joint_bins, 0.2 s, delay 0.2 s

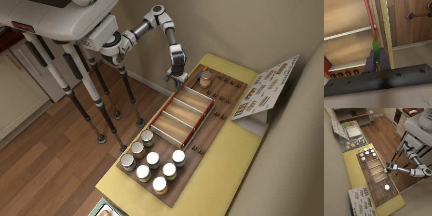R joints -75 100 88 130 81 85 45, 602 56 121, 0 -1 -100, -98 19 0, 11. Torso joints 677. Base. Camera 905 -682 1093, -28 48 -83, 91 42 -6

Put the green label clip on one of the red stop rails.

128 127 131 128 131 127 128 0 128 128 128 128
